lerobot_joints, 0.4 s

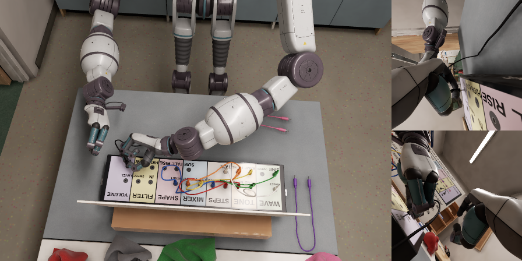R joints 2 26 -2 107 -123 -7 124, 681 -336 162, 92 -16 -36, 40 37 84, 12, tips 24 35 133, 26 81 135, 9 54 93. L joints 61 18 -75 79 115 -32 -135, 678 -246 87, 58 -64 -50, 71 70 -9, 0, tips 25 -43 133, 28 -68 136, 9 -56 78. Torso joints 553. Base. Camera 1063 -10 1194, -43 0 -90, -5 100 3
{"right_j1.pos": 2.4, "right_j2.pos": 25.8, "right_j3.pos": -1.8, "right_j4.pos": 107.4, "right_j5.pos": -123.3, "right_j6.pos": -6.7, "right_j7.pos": 124.1, "right_grip.pos": 10, "right_thumb_x.pos": 24.2, "right_thumb_y.pos": 35.1, "right_thumb_z.pos": 133.4, "right_index_x.pos": 26.1, "right_index_y.pos": 81.0, "right_index_z.pos": 135.3, "right_middle_x.pos": 8.8, "right_middle_y.pos": 54.3, "right_middle_z.pos": 92.7, "left_j1.pos": 61.0, "left_j2.pos": 17.9, "left_j3.pos": -75.0, "left_j4.pos": 78.6, "left_j5.pos": 114.5, "left_j6.pos": -32.3, "left_j7.pos": -135.3, "left_grip.pos": 0, "left_thumb_x.pos": 24.6, "left_thumb_y.pos": -42.7, "left_thumb_z.pos": 133.3, "left_index_x.pos": 27.8, "left_index_y.pos": -67.7, "left_index_z.pos": 135.6, "left_middle_x.pos": 8.7, "left_middle_y.pos": -55.9, "left_middle_z.pos": 78.3, "t1.pos": 552.9, "forward.pos": 0.0, "left.pos": 0.0, "turn_left.pos": 0.0}

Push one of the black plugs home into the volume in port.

{"right_j1.pos": 2.5, "right_j2.pos": 25.8, "right_j3.pos": -1.9, "right_j4.pos": 107.3, "right_j5.pos": -123.3, "right_j6.pos": -6.7, "right_j7.pos": 124.2, "right_grip.pos": 10, "right_thumb_x.pos": 24.3, "right_thumb_y.pos": 34.8, "right_thumb_z.pos": 133.4, "right_index_x.pos": 26.2, "right_index_y.pos": 81.0, "right_index_z.pos": 135.2, "right_middle_x.pos": 8.8, "right_middle_y.pos": 54.2, "right_middle_z.pos": 92.8, "left_j1.pos": 60.3, "left_j2.pos": 17.6, "left_j3.pos": -74.6, "left_j4.pos": 77.9, "left_j5.pos": 114.6, "left_j6.pos": -32.7, "left_j7.pos": -136.2, "left_grip.pos": 0, "left_thumb_x.pos": 25.6, "left_thumb_y.pos": -47.8, "left_thumb_z.pos": 131.2, "left_index_x.pos": 28.3, "left_index_y.pos": -62.0, "left_index_z.pos": 132.7, "left_middle_x.pos": 8.7, "left_middle_y.pos": -55.9, "left_middle_z.pos": 78.2, "t1.pos": 552.8, "forward.pos": 0.0, "left.pos": 0.1, "turn_left.pos": 0.0}
